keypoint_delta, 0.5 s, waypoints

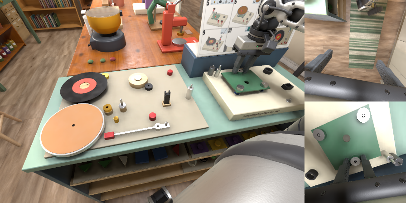R 340 315 449, 0 100 0, -100 0 -3, 29. L -430 182 -52, 0 100 0, 3 0 -100, 110. Base. Head -32 48. Camera 393, 0 74 67, 100 0 0

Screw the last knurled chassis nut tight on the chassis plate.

R500500500480500490519500511 L500500500 B500500500 E501500
